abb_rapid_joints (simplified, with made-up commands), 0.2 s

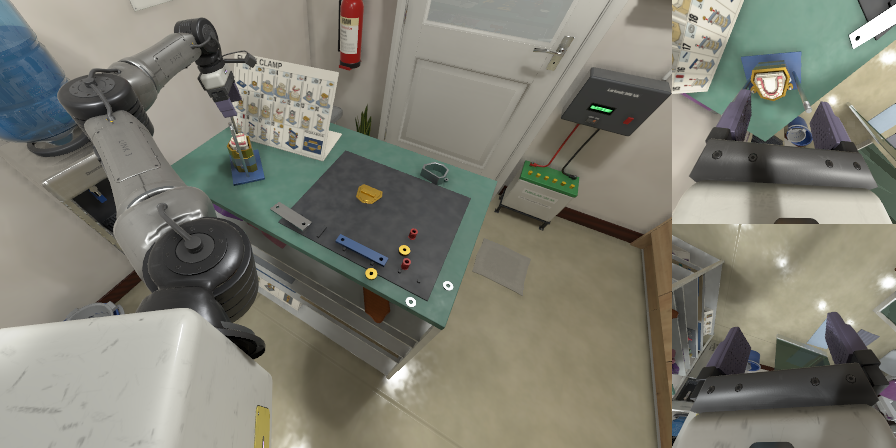R joints 100 62 -89 109 97 -98 47, 479 -335 299, 0 0 -100, 0 -100 0, 94. L joints 83 128 -86 59 -75 88 107, -42 862 259, 18 -1 -98, -7 -100 0, 74. Torso joints 414. Base. Head 83 53. Camera 169 74 675, 7 60 -80, 99 -12 0
T_ROB_R: MoveAbsJ [99.6,62.4,-89.0,109.4,97.3,-97.5,47.5], v10, fine, tool0;
T_ROB_R: g_MoveTo 94.0;
T_ROB_L: MoveAbsJ [82.5,127.8,-85.6,59.0,-75.5,87.8,107.3], v10, fine, tool0;
T_ROB_L: g_MoveTo 74.0;
Set_torso [413.9];
Set_base [0.0,0.0,0.0];
Set_head [83.1,52.7];

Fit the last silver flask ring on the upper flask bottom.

T_ROB_L: MoveAbsJ [80.0,124.1,-84.3,65.6,-79.2,88.5,104.5], v400, fine, tool0;
T_ROB_L: g_MoveTo 93.9;
Set_base [-0.2,0.1,0.0];
Set_head [83.0,52.7];
